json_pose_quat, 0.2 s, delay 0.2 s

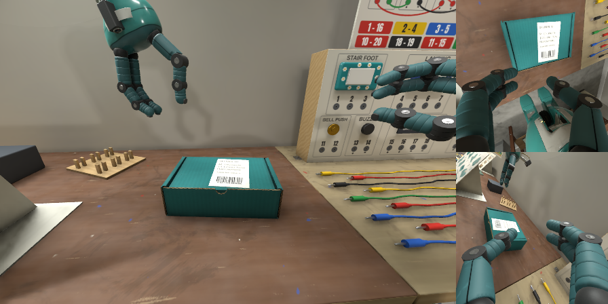R 441 -220 1061, 58 81 -9, 72 -45 53, 44, tips 0 -31 146, 12 30 147, -12 30 147. L 501 110 1053, -6 -33 -94, -22 -91 34, 44, tips 0 31 145, 12 -30 147, -12 -30 147. Base. Head 0 22. Camera 201 0 1080, 93 0 -37, 0 -100 0
{"right": {"position": [0.441, -0.220, 1.061], "rotation": [0.132, -0.536, -0.507, -0.662], "gripper": 0.044, "thumb": [0.000, -0.031, 0.146], "index": [0.012, 0.030, 0.147], "middle": [-0.012, 0.030, 0.147]}, "left": {"position": [0.501, 0.110, 1.053], "rotation": [0.172, 0.978, -0.116, -0.012], "gripper": 0.044, "thumb": [0.000, 0.031, 0.145], "index": [0.012, -0.030, 0.147], "middle": [-0.012, -0.030, 0.147]}, "base": [0.000, 0.000, 0.000], "head": [0.001, 0.383]}

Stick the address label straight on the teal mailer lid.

{"right": {"position": [0.442, -0.221, 1.062]}, "left": {"position": [0.497, 0.115, 1.056], "rotation": [0.171, 0.978, -0.117, -0.015]}}
